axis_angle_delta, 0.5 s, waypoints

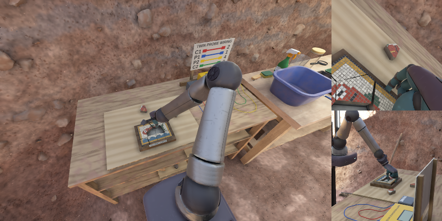R 537 15 51, 0 0 -100, 100 10 0, 27, tips 14 18 124, 14 74 125, 7 45 63, -10 43 56, -22 42 51. Base. Camera 16 126 783, 62 -23 -75, -34 -94 0

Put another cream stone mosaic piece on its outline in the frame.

position: 0.5 0.1 1.9; rotation: -0.01 0.04 -1.00 0.8; gripper: 4.8; thumb: 0.1 -1.4 0.0; index: 0.0 1.5 0.0; middle: 0.0 -0.2 0.7; ring: 0.0 -0.2 0.5; little: 0.0 -0.1 0.4
